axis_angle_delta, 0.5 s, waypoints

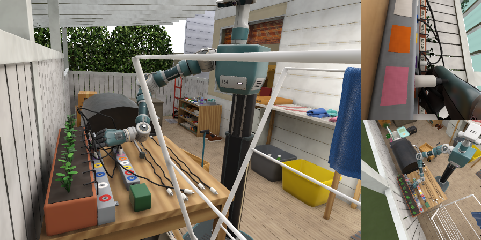R 616 -324 59, 60 -69 -41, 80 46 39, 0, tips 10 39 105, 19 59 107, 6 44 65, -10 42 58, -21 41 53. Base. Camera 1053 485 421, -76 -61 -25, -64 77 6

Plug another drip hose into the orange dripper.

position: -0.9 1.6 1.0; rotation: -0.68 0.69 0.25 10.8; gripper: 1.4; thumb: 1.0 -1.4 0.2; index: -0.2 0.6 0.1; middle: 0.0 -0.1 0.9; ring: 0.0 -0.1 0.9; little: 0.0 -0.2 0.5
base: 0.0 0.0 0.0
